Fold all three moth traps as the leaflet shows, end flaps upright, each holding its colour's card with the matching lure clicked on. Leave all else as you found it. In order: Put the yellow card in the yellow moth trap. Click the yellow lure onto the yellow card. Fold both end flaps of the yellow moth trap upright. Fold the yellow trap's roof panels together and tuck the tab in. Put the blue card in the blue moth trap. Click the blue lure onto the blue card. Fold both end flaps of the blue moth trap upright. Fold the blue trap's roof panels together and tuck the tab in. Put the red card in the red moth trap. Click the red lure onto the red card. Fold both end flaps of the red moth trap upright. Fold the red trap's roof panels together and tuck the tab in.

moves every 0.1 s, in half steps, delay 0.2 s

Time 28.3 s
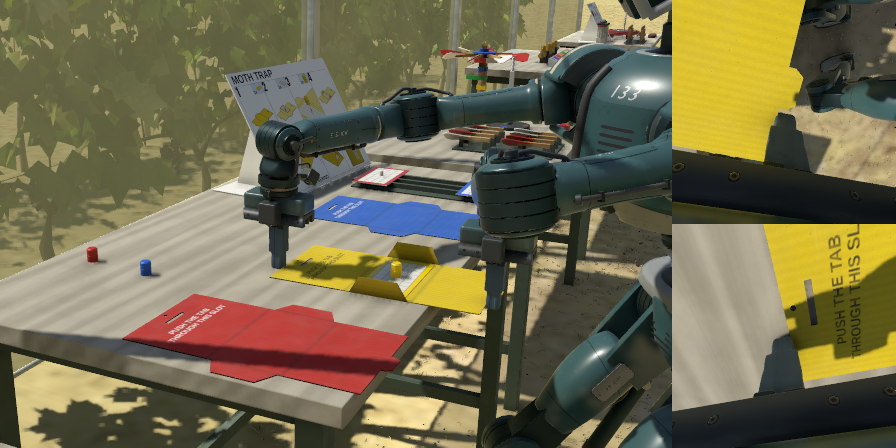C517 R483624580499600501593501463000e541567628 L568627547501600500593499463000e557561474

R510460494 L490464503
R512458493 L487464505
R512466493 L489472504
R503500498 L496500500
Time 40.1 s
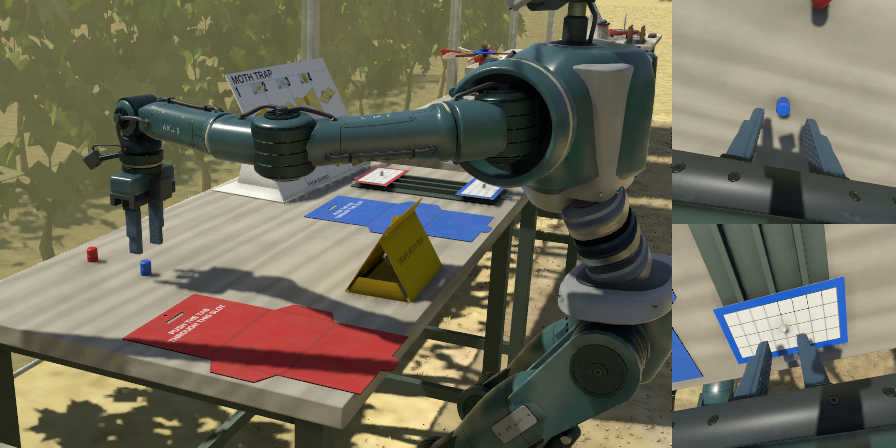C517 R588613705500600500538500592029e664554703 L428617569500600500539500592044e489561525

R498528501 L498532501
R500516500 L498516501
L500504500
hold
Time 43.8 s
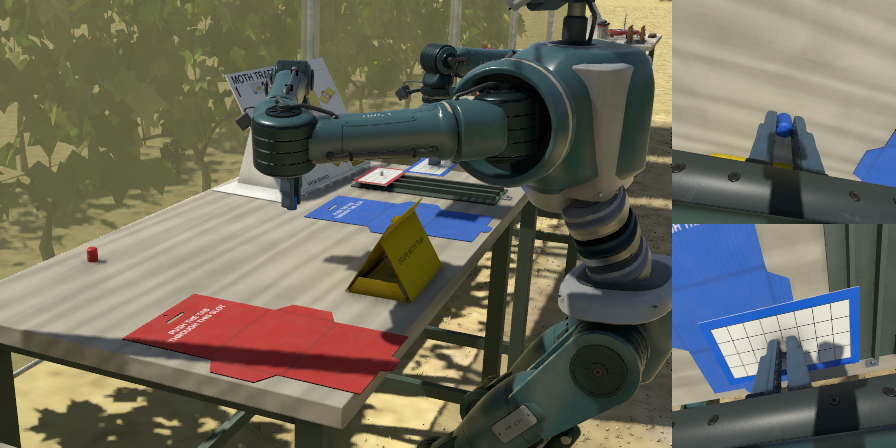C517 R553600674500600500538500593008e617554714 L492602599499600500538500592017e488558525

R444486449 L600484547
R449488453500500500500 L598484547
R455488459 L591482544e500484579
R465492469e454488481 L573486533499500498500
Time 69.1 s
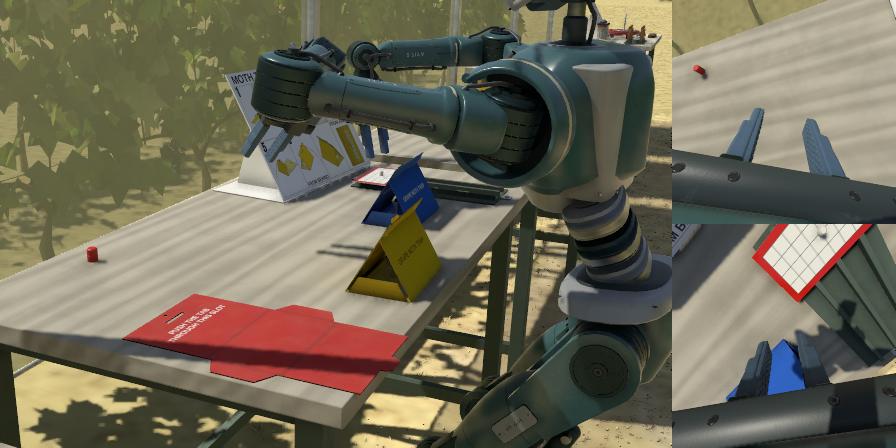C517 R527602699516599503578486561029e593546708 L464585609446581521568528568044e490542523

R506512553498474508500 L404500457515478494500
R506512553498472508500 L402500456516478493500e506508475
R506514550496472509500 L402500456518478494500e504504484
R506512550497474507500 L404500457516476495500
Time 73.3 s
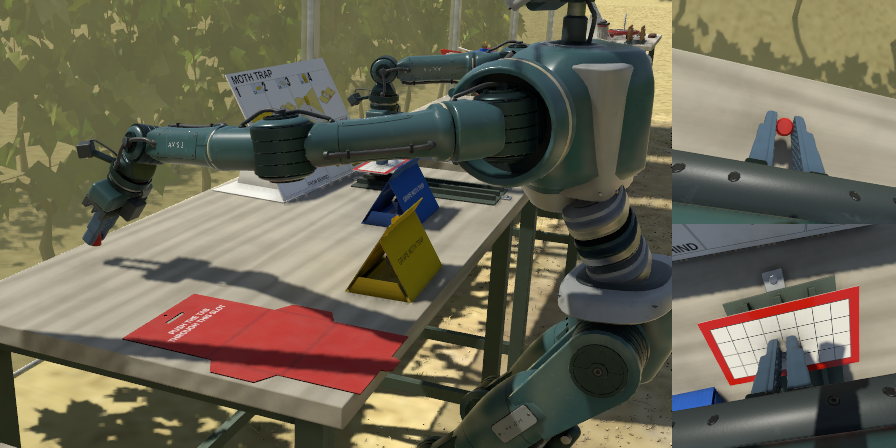C517 R530608725500600500540500591008e605551712 L404613587448582524542500591017e488559525

R490432424497528499500 L583482574500526500500e501488490
R490436420497528499500 L585480573502528499500
R487446412500528500500 L588478573501528497500
R487460408500530500500 L586480574499528498500
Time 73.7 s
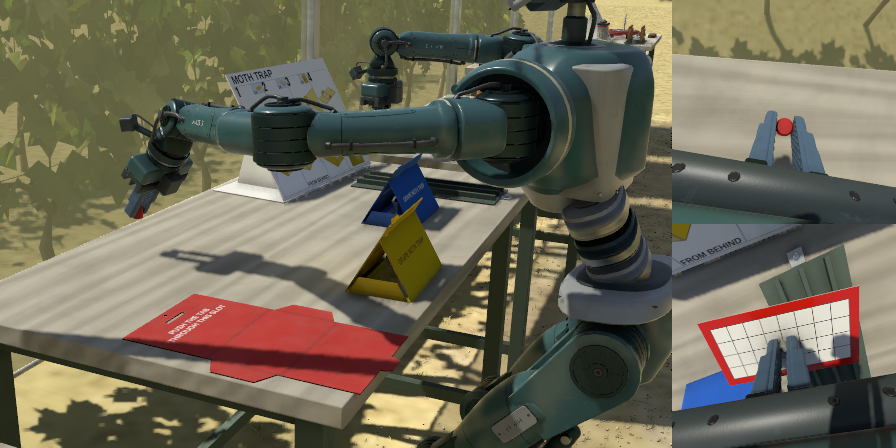C517 R528593709500600500557500582008e604545711 L422607602453582534559500581017e489556522

R486474401500530500500 L587480576500528500500
R486488399499528498500e469482486 L588480573500526500500e496488521
R487494396499528498500 L588480573500526500500e495486526
R488498398498528501500 L588480573500528500500e495490531
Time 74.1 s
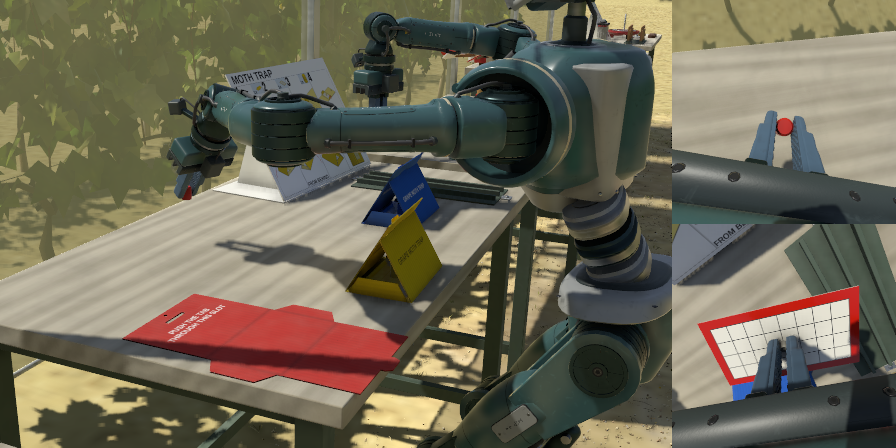C517 R525587689500600501573499568008e598541709 L441602618461582542574500567017e488554525

R486500399498528501500 L588480573500528500500e496490533
R486500399500528500500 L587478572500528500500e496492540
R486500401500528500500 L584480571500526500500e497490546
R487500408500526500500 L579482567501524497500e498492548
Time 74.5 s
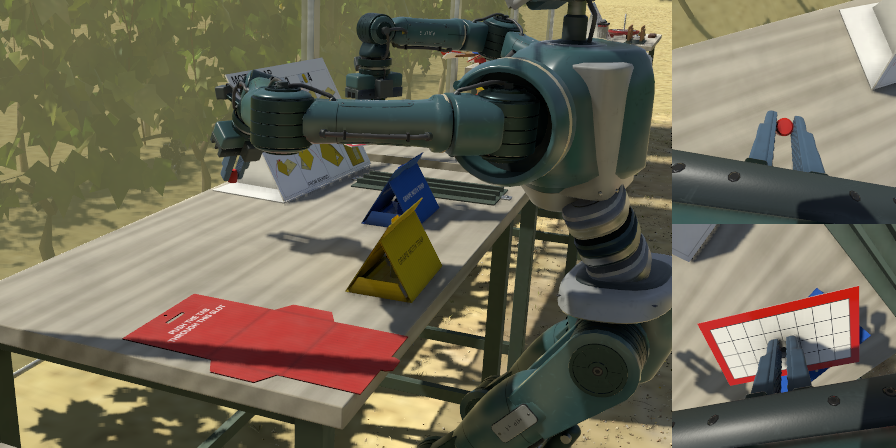C517 R523587666500600500586500551008e588538704 L460598634470582549586501551017e487552533

R491500431500520500500 L562484549501520497500e500494535
R495500456498512501500 L540490532500514500500e501494521
R498500480498506501500 L519496517
hold
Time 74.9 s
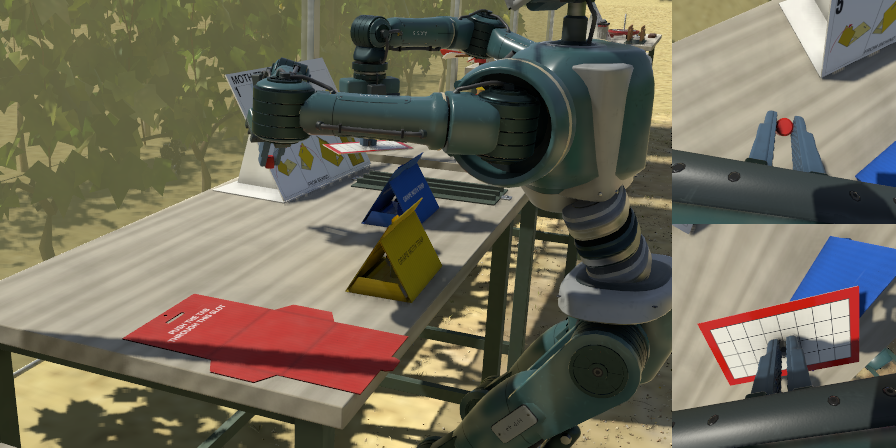C517 R521587651500600500593500538008e580536698 L473595645478582553593500538017e487551541

hold
R500500500 L499500498
hold
B500502505
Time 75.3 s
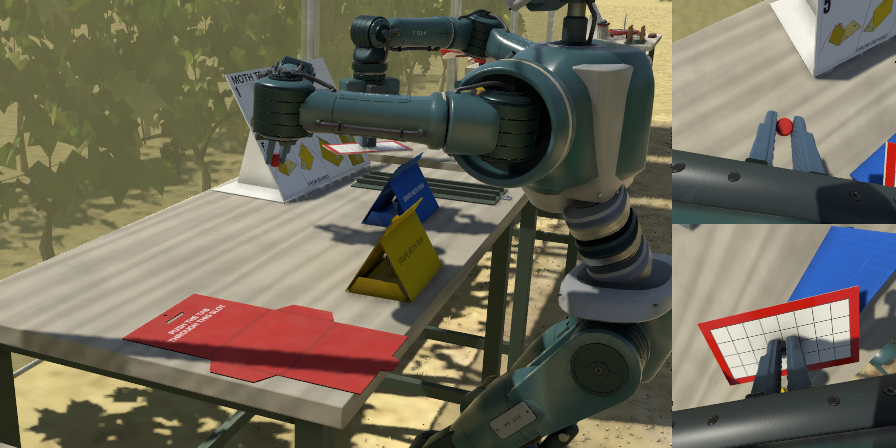C517 R521587650500600500593500537008e579536698 L474595645479582553593500537017e487550542

B501507513
B501512522
B501517531
B501521540
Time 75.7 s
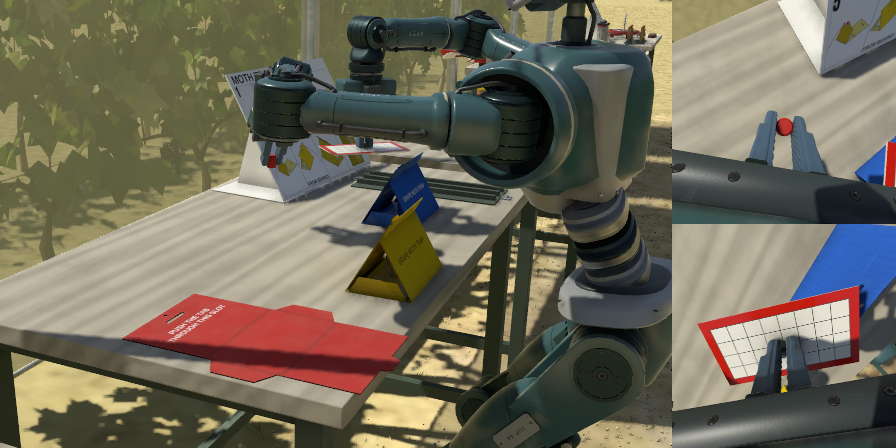C517 R517587645500600500592500540008e574536695 L470595639477582552591500540017e487550535

B501525548
B501528554
B501531560
B501534565
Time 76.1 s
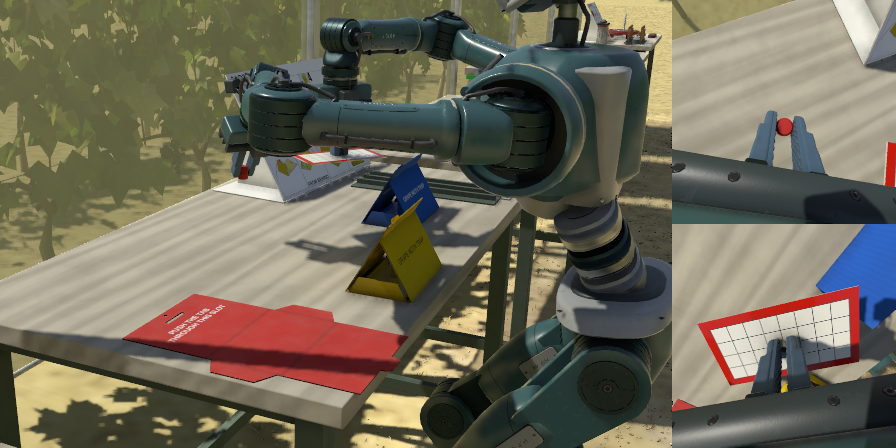C517 R503587624500600500585500553008e553536681 L458595611470582548585500553017e489550511

B502536568
B502537570
B501537571
B500537571
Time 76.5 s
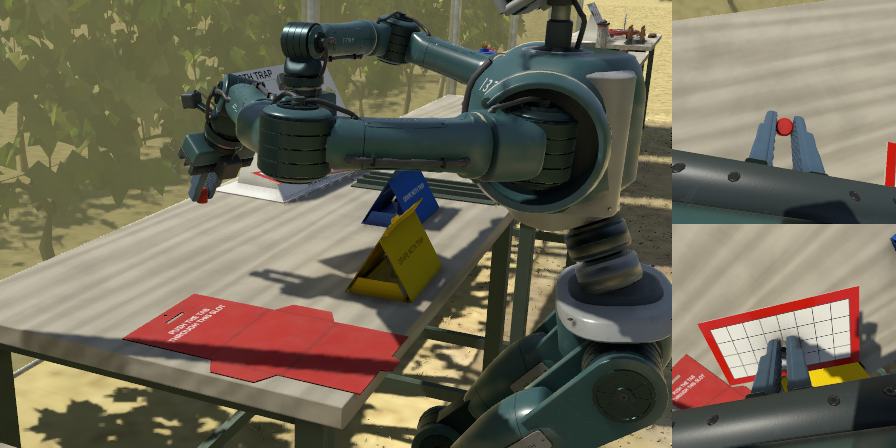C517 R489587589500600500573500569008e526536655 L447595567460582541573500569017e498550475

B501537570
B501535568
B501533563
B501530558
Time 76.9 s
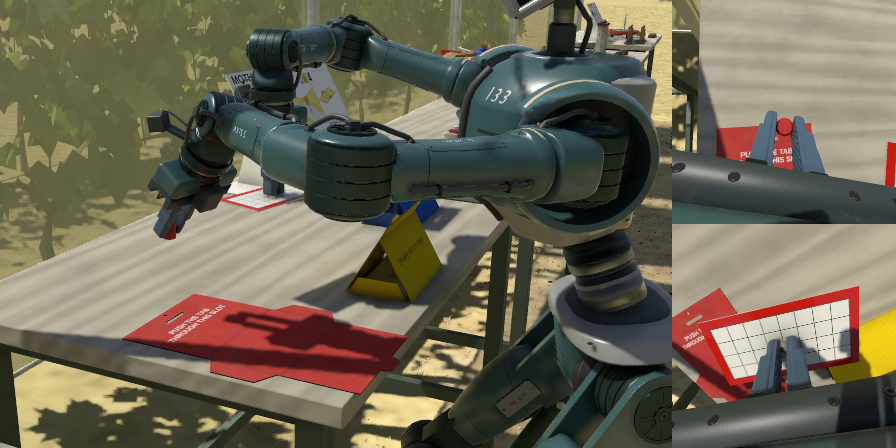C517 R482587550500600500556500583008e504536623 L446595520453582532557500583017e515550442

B501527552
B501524545
B501520537
B501515529
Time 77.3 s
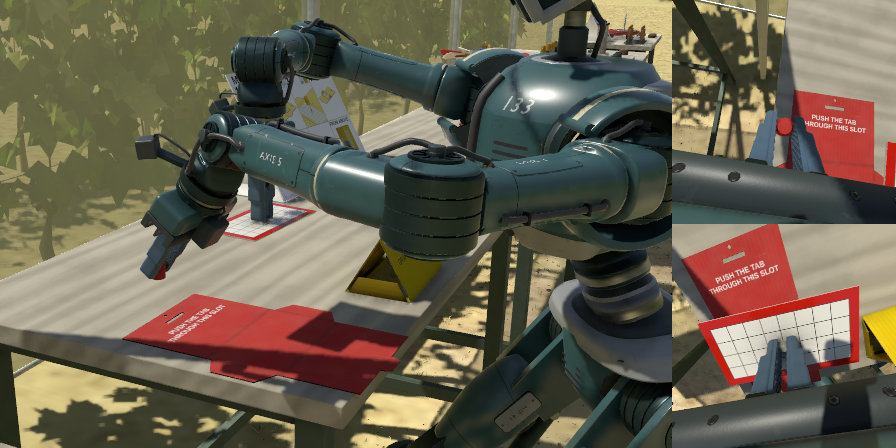C517 R482587521500600500543500590008e493536596 L451595485448582524543500590017e532550419

B501510520
B501505510
hold
hold
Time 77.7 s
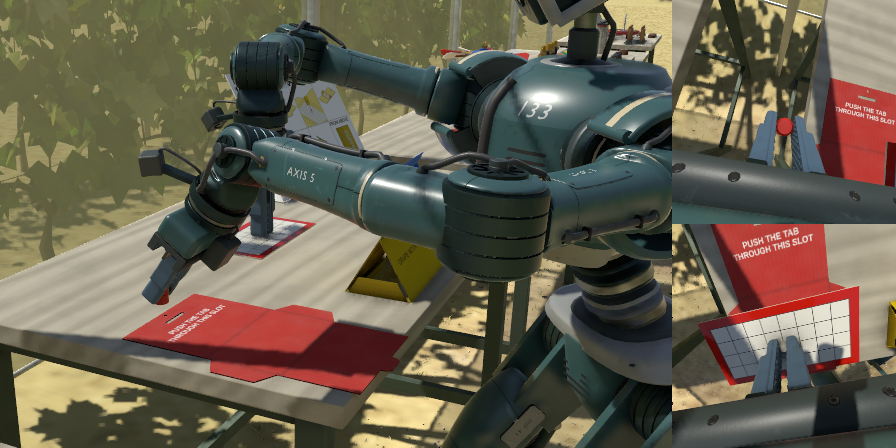C517 R484587509500600500537500593008e489536585 L455595472447582521537500593017e540550410

hold
hold
hold
R501512502
R503528501
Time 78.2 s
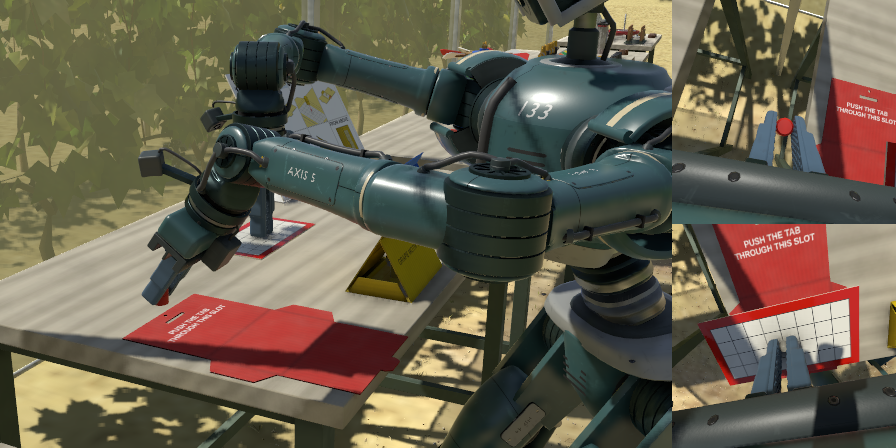C517 R484587509500600500537500593008e489536585 L455595472447582521537500593017e540550410

R505554501500502500500
R508574502
R511590503
R510592501500502500500
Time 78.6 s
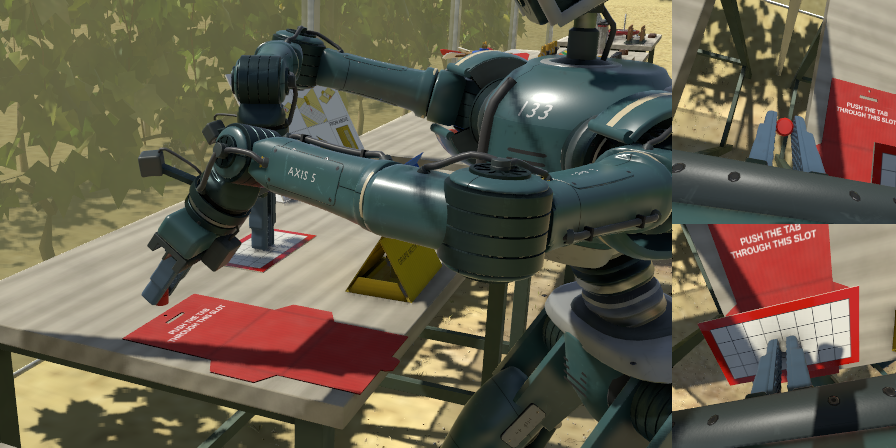C517 R484595509500600500537500593008e488541585 L455595472447582521537500593017e540550410

R511590503
R511582503
R507564500
R504544500501502502500
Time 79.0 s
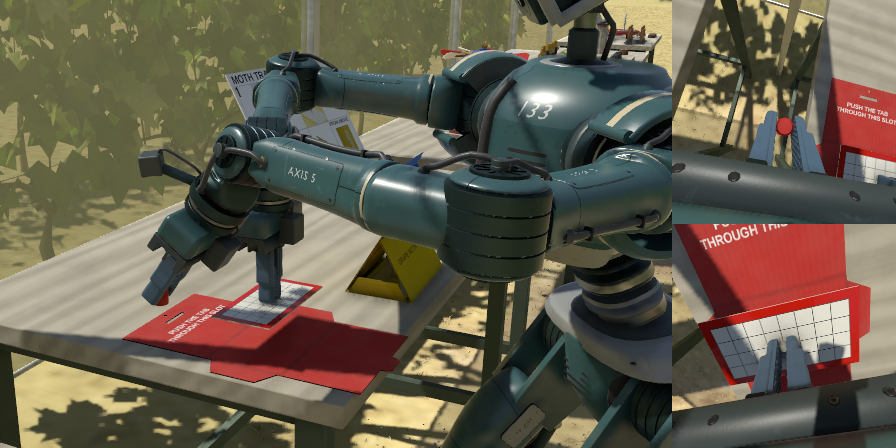C517 R487614510500600500538500592008e487551585 L455595472447582521537500593017e540550410

R501528502e500506496
R501520502500500500500
R500508500
R500506500
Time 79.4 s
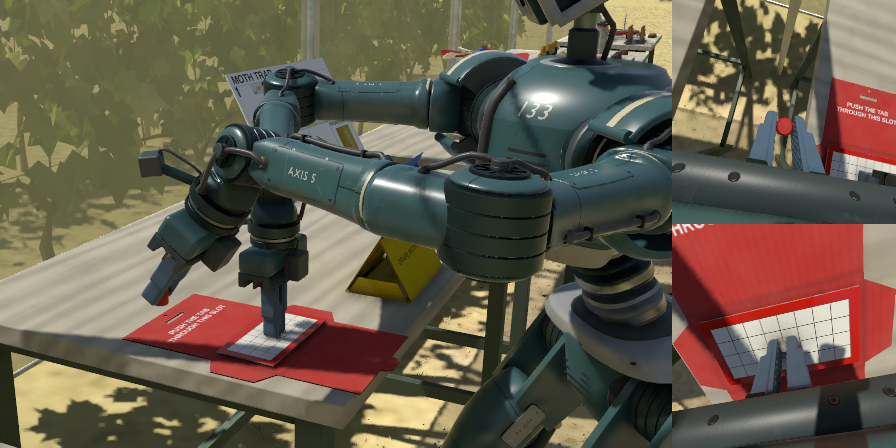C517 R488623510500600500539500592008e487554584 L455595472447582521537500593017e540551410

hold
hold
R500500500500500500500
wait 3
R500500500500500500512
hold
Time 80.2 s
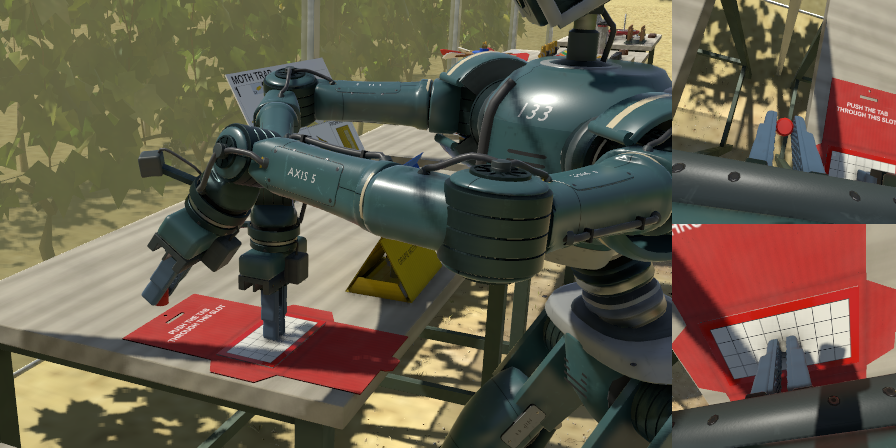C517 R488623510500600500539500592008e487554584 L455595472447582521537500593017e540550410

hold
hold
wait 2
R500496500
R500482500
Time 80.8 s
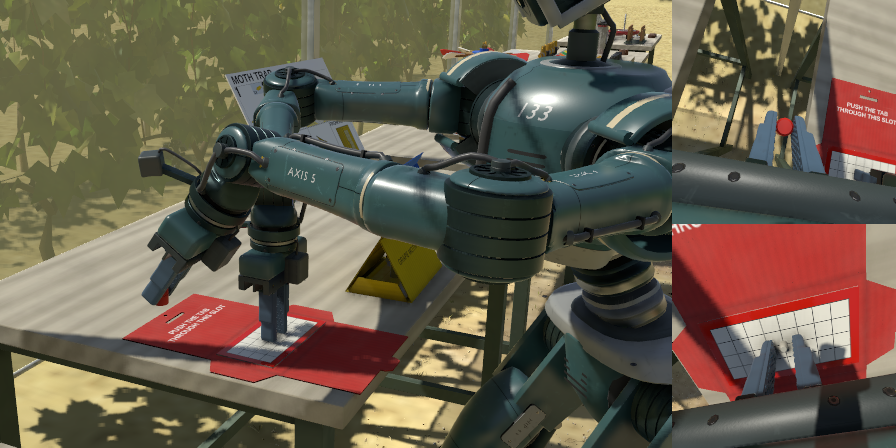C517 R488623510500600500539500592020e487554584 L455595472447582521537500593017e540550410

R511470496
R539464484
R564472471
R577492466
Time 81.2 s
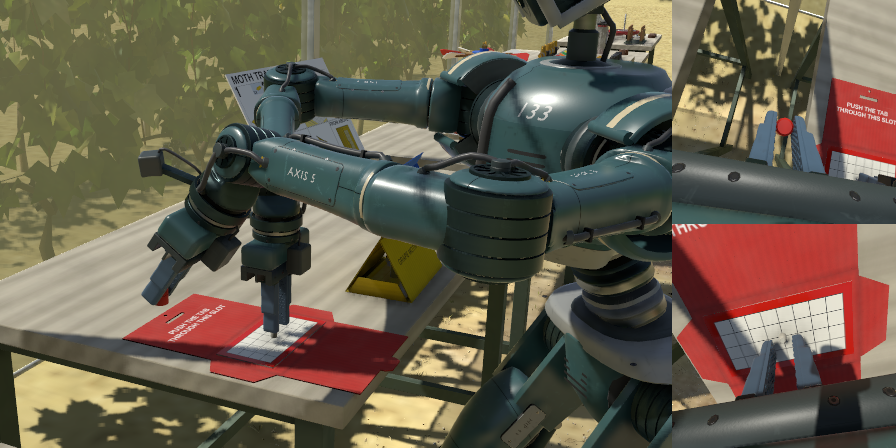C517 R491618508499600500539501592020e487551583 L455595472447582521537500593017e540550410

R569514471502500499500
R543532482
R519542493
R506540499
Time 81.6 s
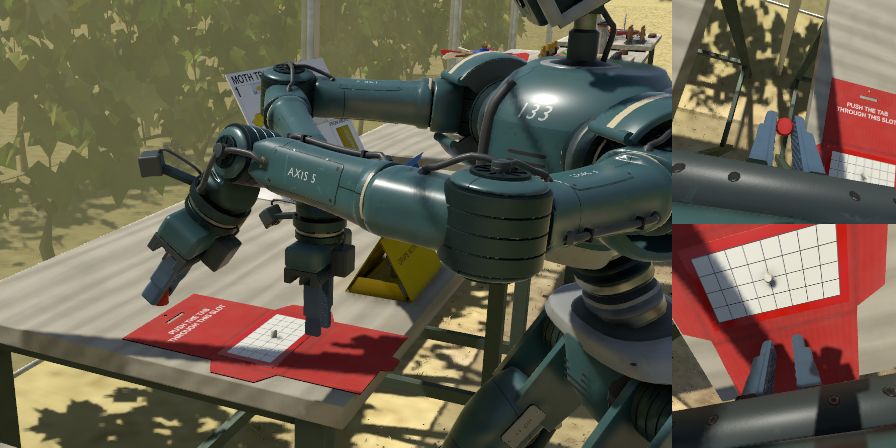C517 R505620503500600500539500592020e486552575 L455595472447582521537500593017e540550410

R497530502
R482516513
R465516528
R447516541
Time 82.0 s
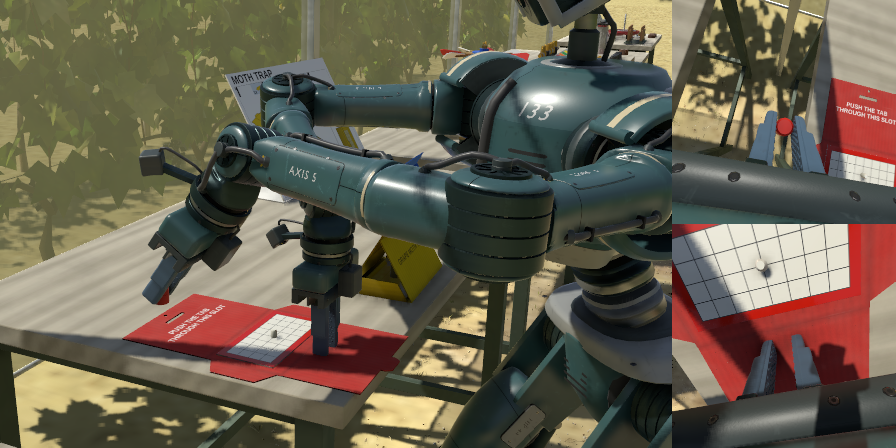C517 R505624503500600499539501592020e486555575 L455594472446582521537500593017e540550410

R446516546
R456516540
R468510528 L501502506
R481498518 L505506520
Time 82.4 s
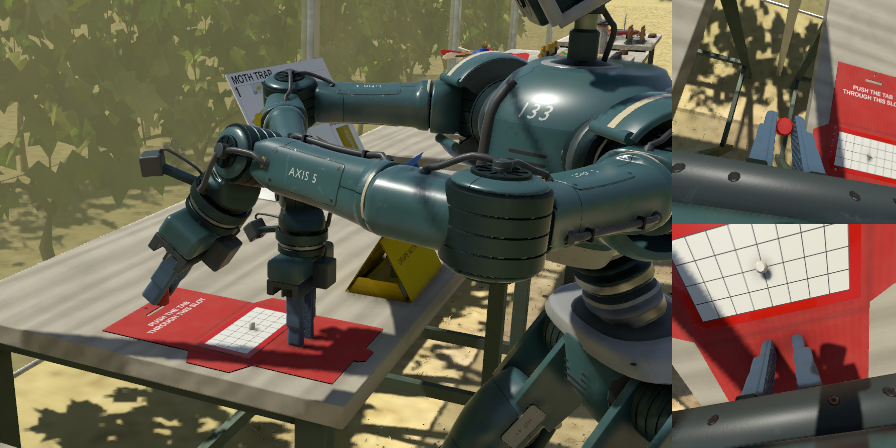C517 R495624510500600499539501592020e487555584 L455595472447582521537500593017e540551410

R492480518502500499480 L514512543
R496458533e506470538 L527520570500502500500
R497454558e513466562 L535524591
R495470582 L538528599500502500500
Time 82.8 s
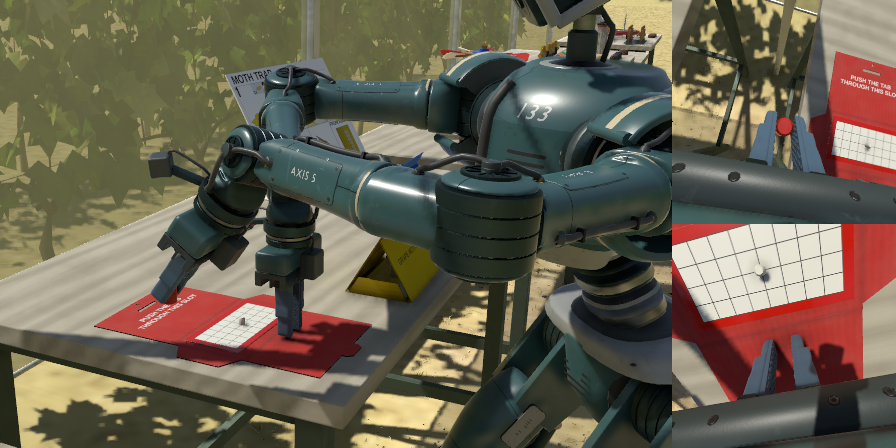C517 R493620515500600500539500592008e488552590 L459597481447582521537500593017e537551413

R494484596 L540530602
R493488602 L540528602502502499500
R494490599 L539532598e463512559
R493492595 L536542592500502500500e467516562
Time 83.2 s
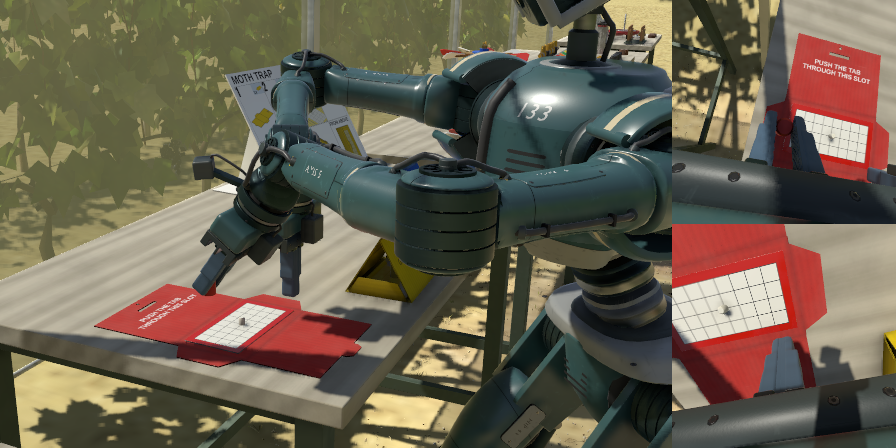C517 R491615535499600500539500592000e495549609 L467603503447582522538500592017e529554424

R494494585499500498500 L532546577e473524553
R496494560 L521540551e483522538
R497496534 L512528528
R498498513 L503514510
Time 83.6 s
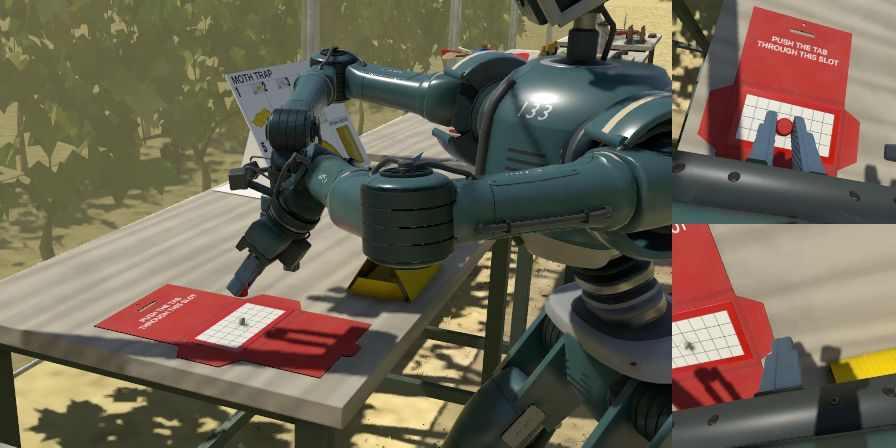C517 R490614552500600499539501592000e506550626 L474612519447582522539500592017e523558435

L501504502
hold
hold
L496512500
L491524501
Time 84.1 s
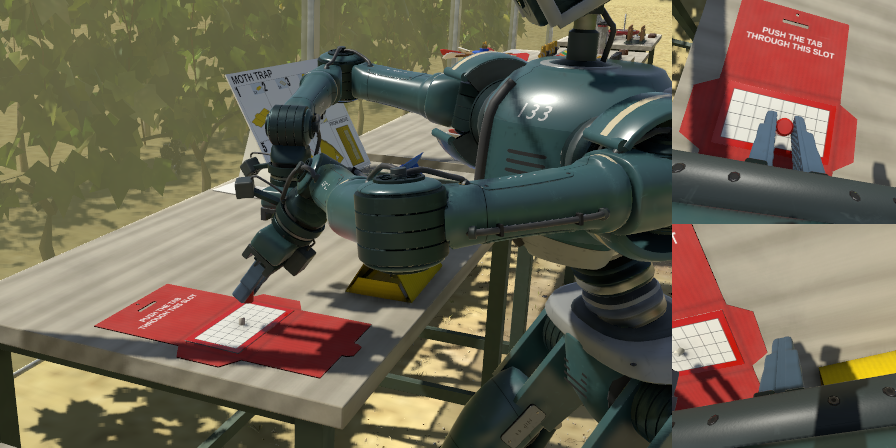C517 R490613554500600500539500592000e507550627 L474614520447582522539500592017e523559436

L489528502
L491526501
L497522502
L498520501
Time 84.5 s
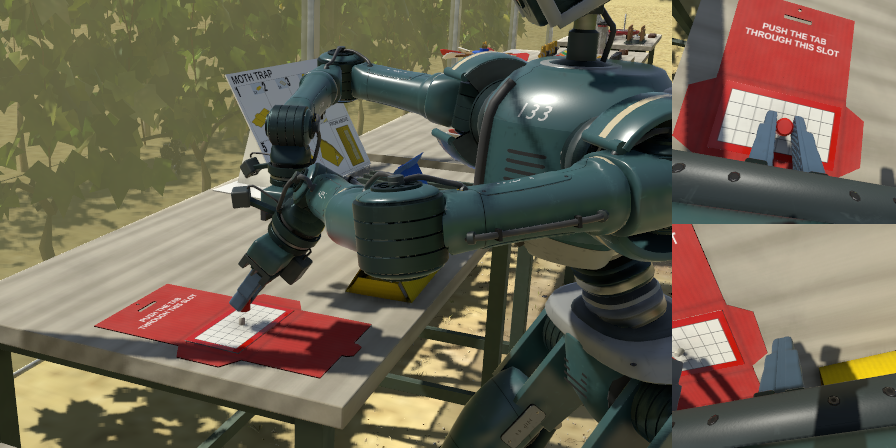C517 R490613554500600500539500592000e507550627 L472618520447582522539500592017e523562438

L498516501
L500516500
L500516500
L502516499
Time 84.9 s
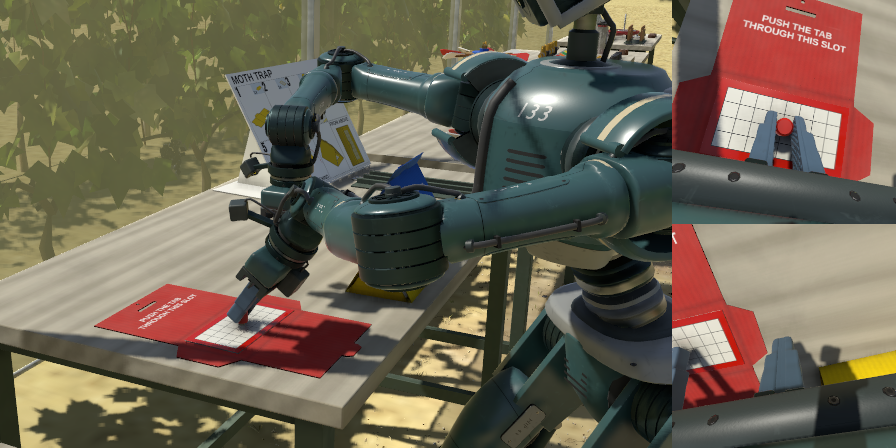C517 R490613554500600500539500592000e507550627 L472623521447582522539500592017e523565438

L502518499
hold
hold
R499504498 L500508500
R499508498 L502502499
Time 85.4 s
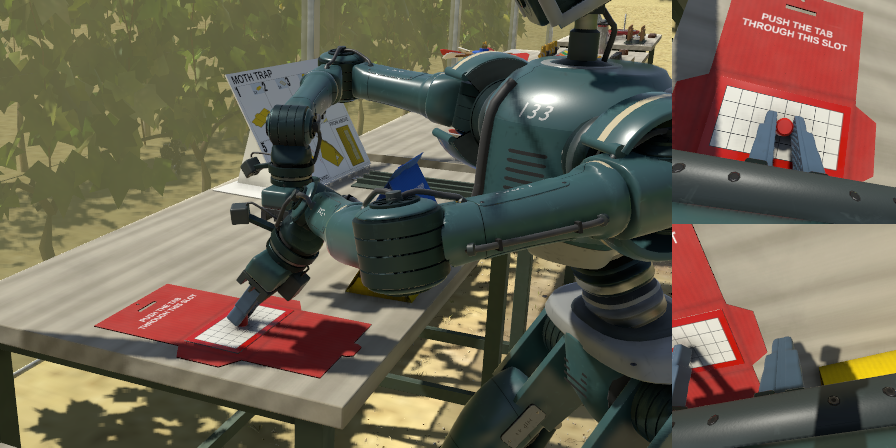C517 R490613554500600500539500592000e507550627 L472623521446581523539500592017e523565438

R496510498 L501500495501498497500
R496508498 L502500492500496500500
R498508497 L503500493500496500500
R498508497 L501500497500498500514
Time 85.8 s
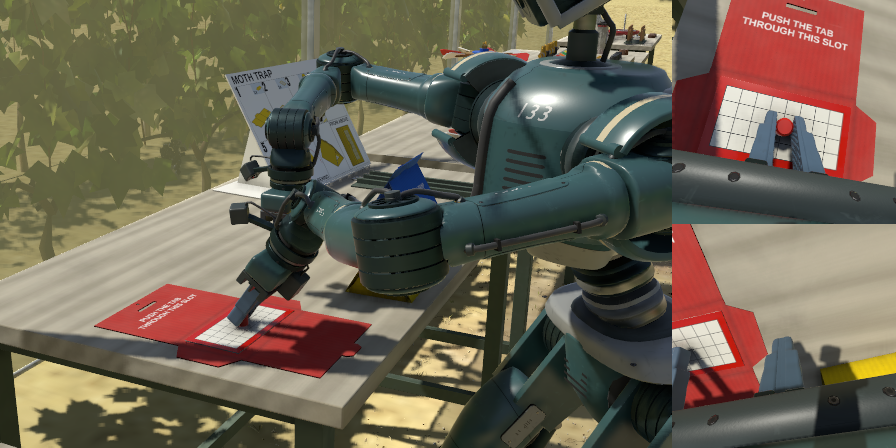C517 R490615553500600500539500592000e506550627 L472623520447582522538500592017e523565437

R498510497
R498510497
R498512497
R498514497 L500498500
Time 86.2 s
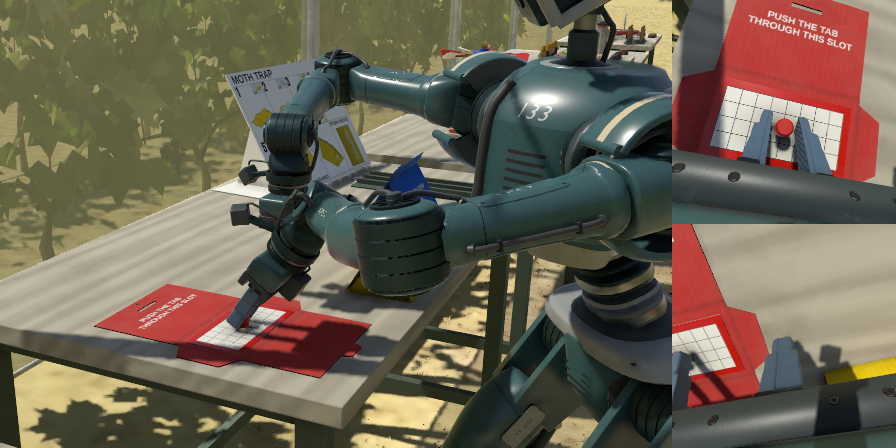C517 R489617553500600500539500592000e505551626 L472623519446582521537500593031e523565437

R498514497 L500486500
R497514495 L501472497499500498469e498474497
R499514494 L495460484497500490500
R499514494 L487458466493500484500
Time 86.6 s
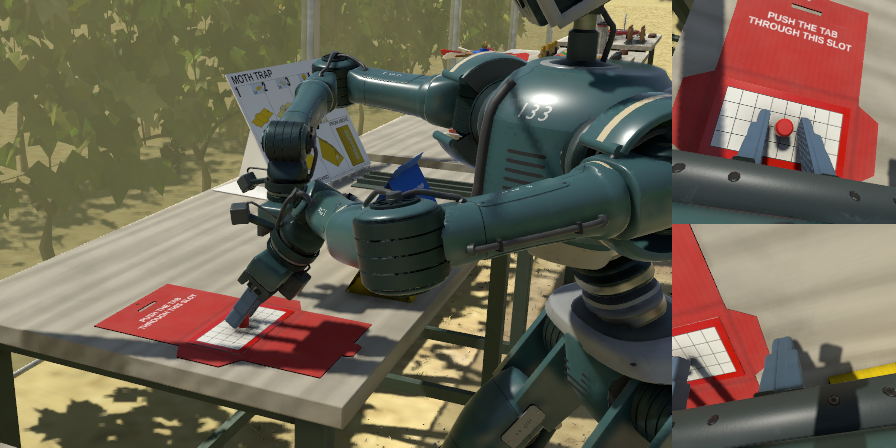C517 R489620552500600500539500592000e504552625 L472621519447582521537500593031e523563437

R497514495501498502500 L476476440487502470500
R497514495 L468500419484502458500
R498512497 L465510409481500453500
R500508500 L466512411481502453500
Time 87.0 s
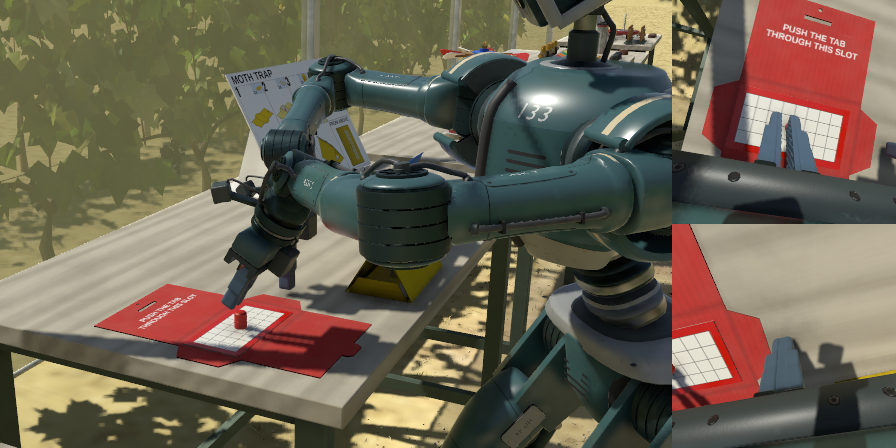C517 R488623550499600500538500592000e503553623 L469615509461591515538501593000e523556435

R500506500 L471518420483502456500
R500504500 L476530433486502464500
R500504500 L486540457490500480500
R500506500 L495546484496500493500
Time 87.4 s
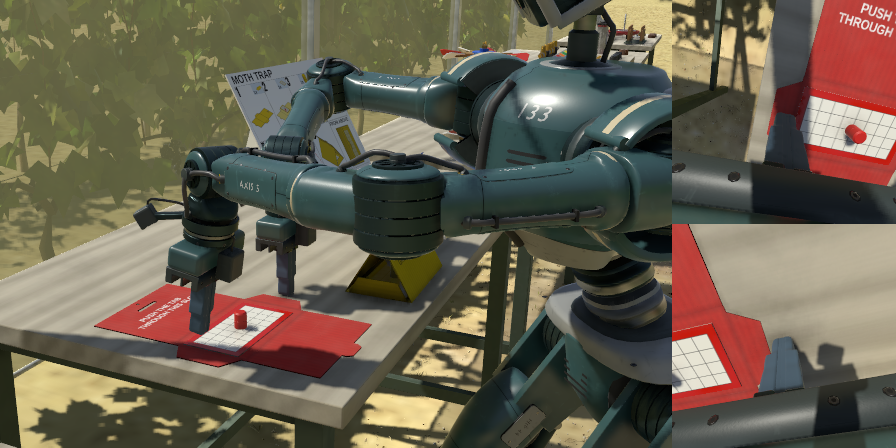C517 R488624550499600500538500592000e503554623 L462618491494600503538500592000e521557442

R500506500 L498538497
R500508500 L498526501
L497512499
L500510500
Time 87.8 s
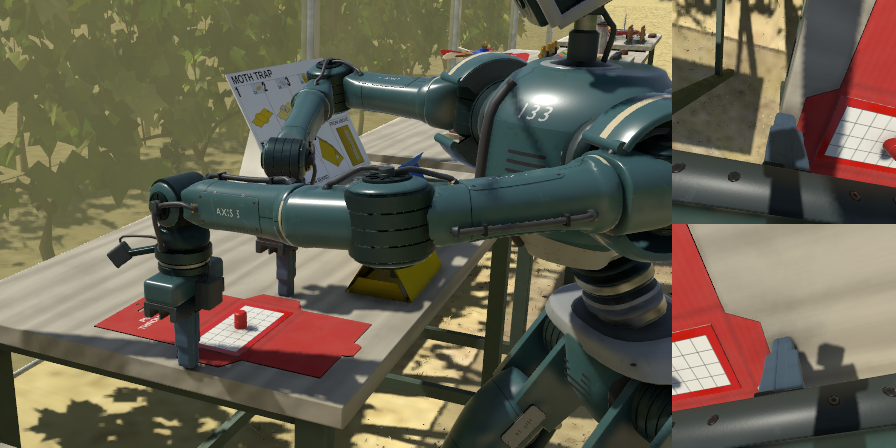C517 R488625550499600500538500592000e503554623 L460626488500600500539500592000e520561444

hold
hold
R498504492 L505506504
R495502487e489494486 L508502509
R494502482 L510502513
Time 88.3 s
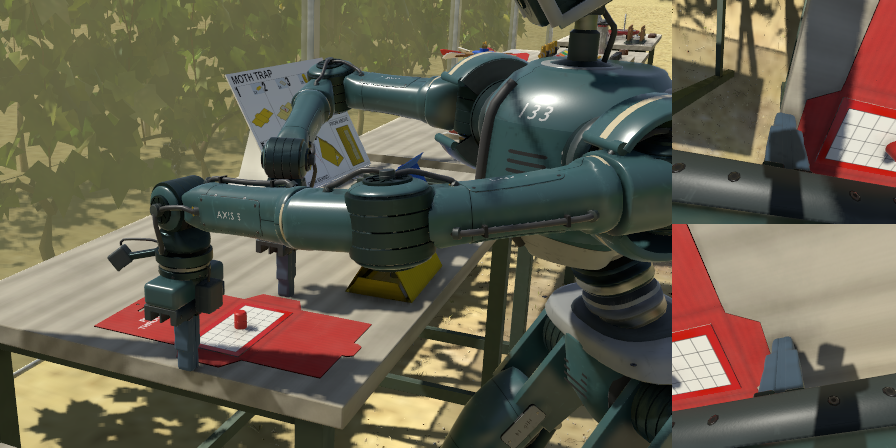C517 R488625550499600500538500592000e503554622 L461626488500600499539501592000e520561444

R496500489 L507500512
R498494492 L504494507
R498488492 L503488510
R497480490 L504482511
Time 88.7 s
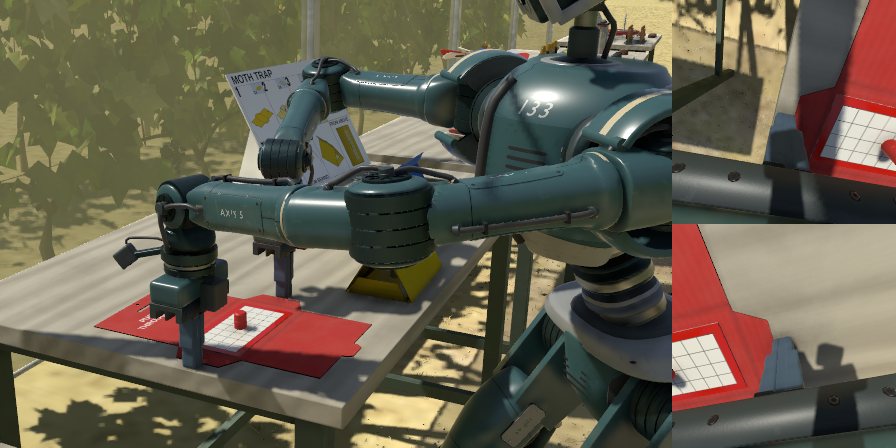C517 R487625548500600501538499592000e501553620 L462626489500600499538501592000e521561444

R497480490 L505482513
R497490495 L501490506
R499502503 L498502501
R502514508 L497516495
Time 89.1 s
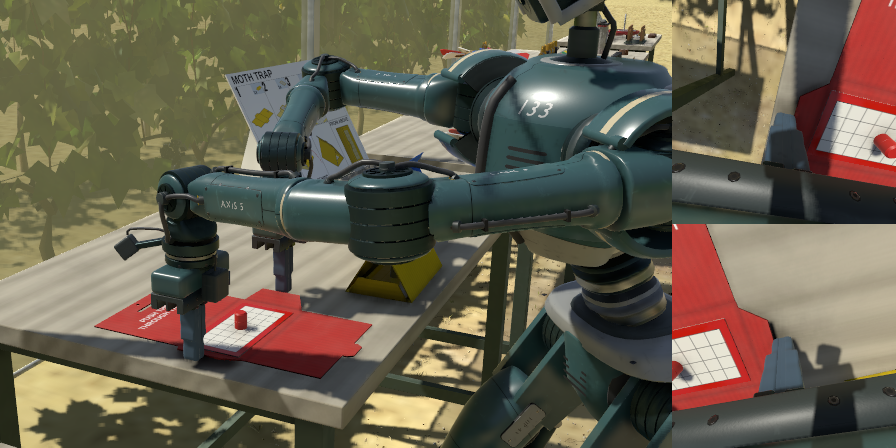C517 R487622547500600501538499592000e501552620 L462623489499600499538501592000e520559444

R502520508 L496520493
R500514500 L499514498
R496502493 L503502505
R497490490 L504490511
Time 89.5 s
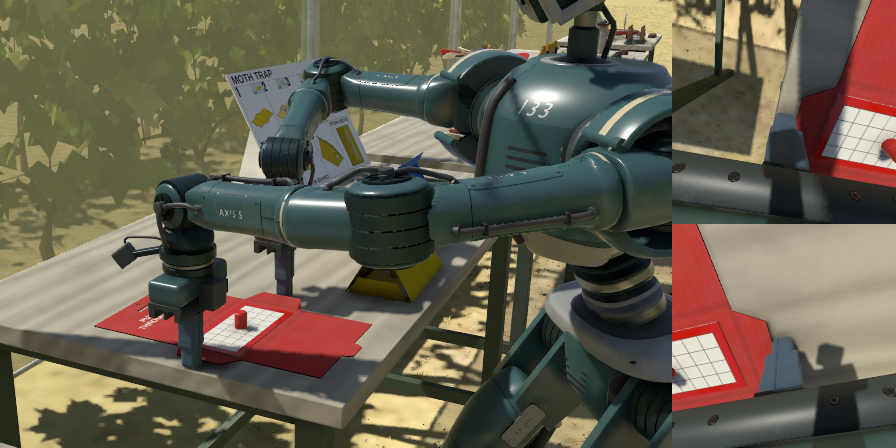C517 R487625549500600500538500592000e502554621 L461626488500600500538500592000e521561444

R497482490 L503482510
R497480490 L504480511
R496482489 L505482513
R495484487 L504484514
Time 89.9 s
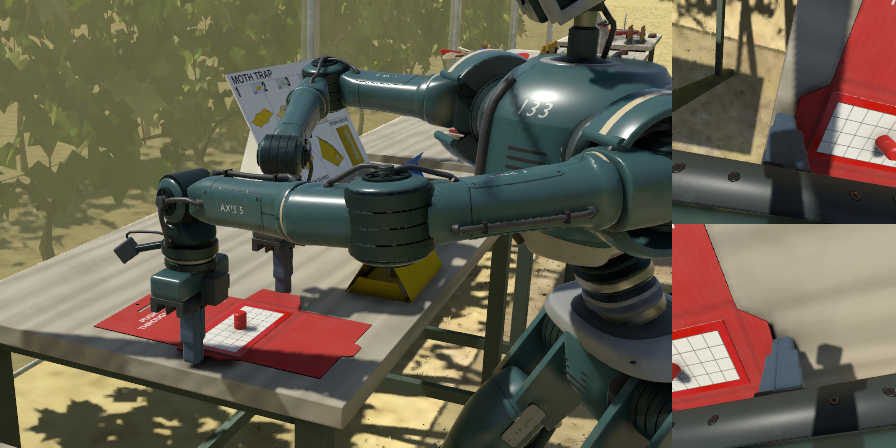C517 R487622547500600500538500592000e501553620 L462623490500600499538501592000e521560444

R495486487 L505486516
R494490485 L506490515e498488504
R493492484e491492485 L507494516
R492498482 L507498519
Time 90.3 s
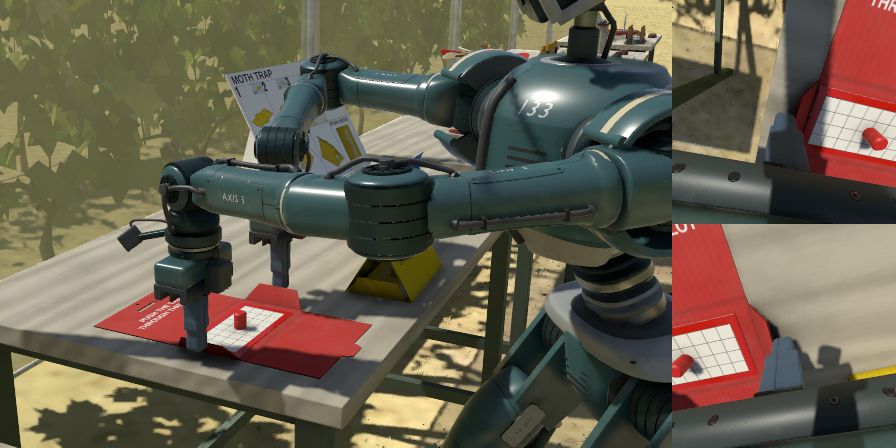C517 R486619545500600500538500593000e500552618 L463620492500600499539501592000e520558445

R490504480500500500500 L508504521
R493506481 L507506519
R493506484 L507506516
R494508485 L506508515
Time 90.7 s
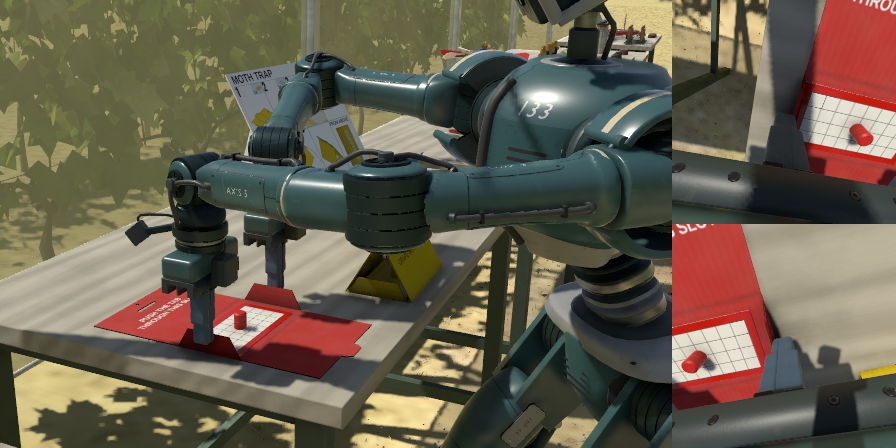C517 R484619541500600500538500593000e497551614 L465621496500600500538500592000e520558446

R495512487 L505512513
R497520490 L504520511
R496524493 L503524510
R498518497 L500520504
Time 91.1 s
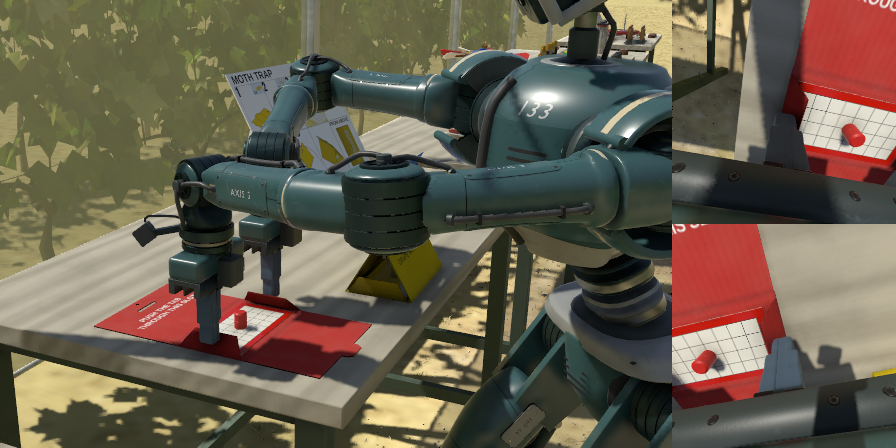C517 R483622538500600500538500593000e495552611 L466622499500600500539500592000e519559448

R500508500 L502518503
R508504509 L508516509
R516504519 L517516520
R526504531 L528516532
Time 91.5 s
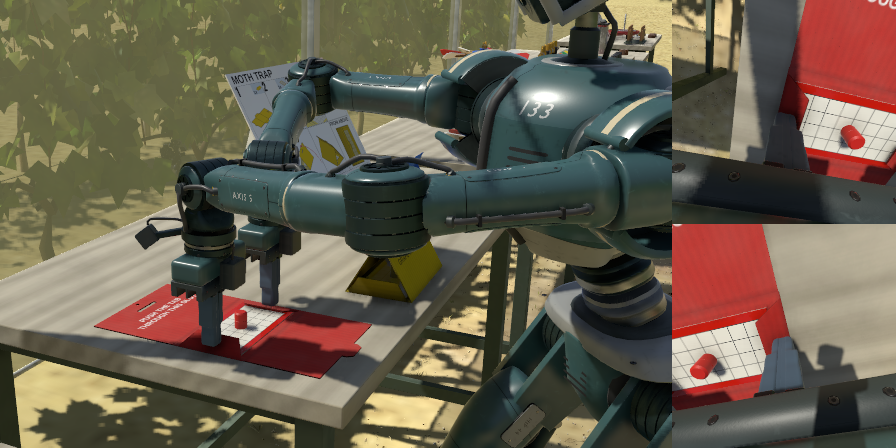C517 R484623538499600500538500593000e495553611 L466623500499600500538500592000e519559448

R533504536 L534516538
R529504534 L532516534
R523504526 L525516527
R513504513 L515516514
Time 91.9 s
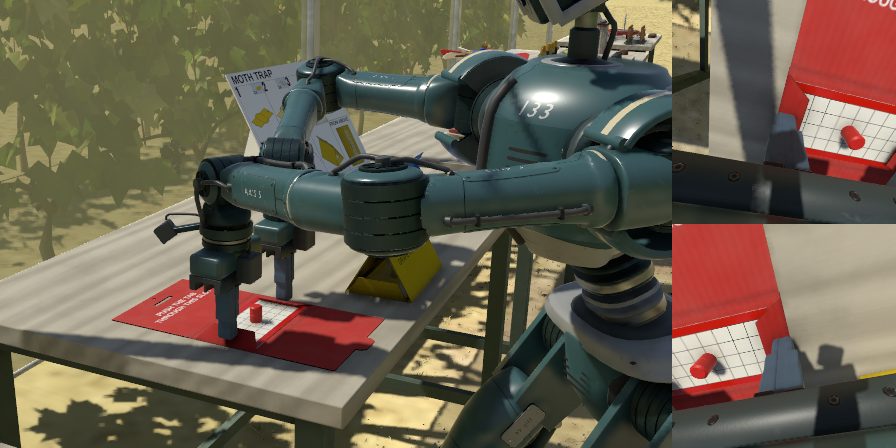C517 R489623544499600500538500592000e499553618 L472623507499600500538501592000e519559449

hold
hold
R504490507 L502504496
R505476513 L501490490e500488493
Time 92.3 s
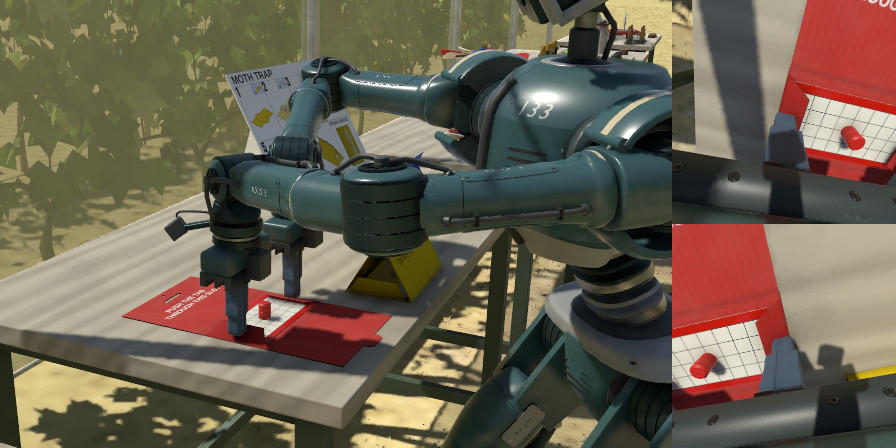C517 R491623546499600500538500592000e501553620 L473623508499600500538501592000e519559449

R503464517 L499472482e500478488
R497458518499502498500e517478520 L501460478e504476479
R482466520499516498500 L512466481500514500500e505480476
R463480520500532500500 L525480483500532500500
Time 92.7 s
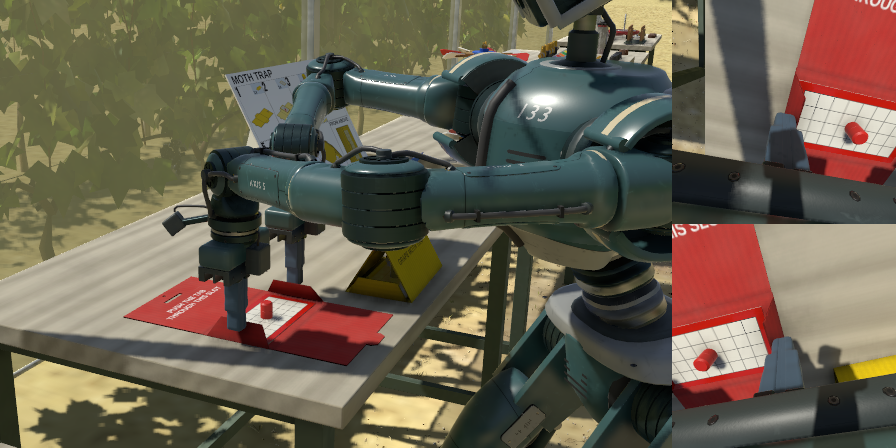C517 R491617550500600500538500592000e504551623 L474618505500600500539500592000e520556447

R440494520502546499500 L541492483500546500500
R422498518500556500500 L555498479500556500500
R414502512501560502500 L563502481500560500500
R411502504501562502500 L566502486500562500500
